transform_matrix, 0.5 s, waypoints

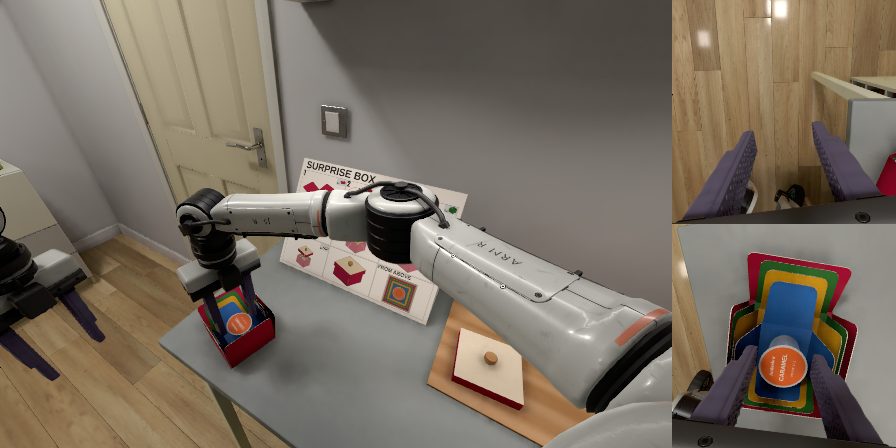R 571 -47 63, 0 0 -100, 24 -97 0, 56. L 588 203 119, 0 0 -100, 61 -79 0, 59. Base. Camera 147 -44 549, 72 -41 -56, -50 -87 0
right matrix: 0.970 0.244 -0.002 0.571 0.244 -0.970 0.004 -0.047 -0.001 -0.004 -1.000 0.063; gripper: 0.056
left matrix: 0.790 0.613 -0.003 0.588 0.613 -0.790 0.000 0.203 -0.002 -0.002 -1.000 0.119; gripper: 0.059
base: 0.000 0.000 0.000

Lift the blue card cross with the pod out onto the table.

right matrix: 0.972 0.234 0.002 0.571 0.234 -0.972 0.000 -0.047 0.002 0.000 -1.000 0.088; gripper: 0.096
left matrix: 0.790 0.612 -0.006 0.588 0.612 -0.790 -0.007 0.203 -0.009 0.002 -1.000 0.120
